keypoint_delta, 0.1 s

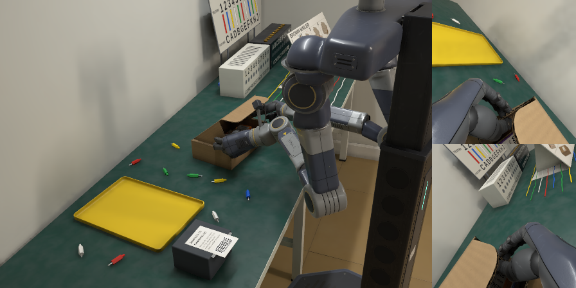R 107 751 1530, -90 37 22, 29 14 95, 0, tips 16 40 124, 22 55 126, 7 55 125, -10 43 56, -22 42 50. L -26 752 1344, -48 37 80, 82 -15 56, 4, tips 14 -37 124, 21 -56 127, 7 -56 125, -10 -43 56, -22 -42 51. Base. Camera 858, -3 50 87, 100 5 0

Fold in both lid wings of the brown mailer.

R507500503498501492497502492t500529486i497480491m498487493r500500500l500500500 L502498495511500506494503495t500508500i500492499m500492500r500501501l500501502 B500500500
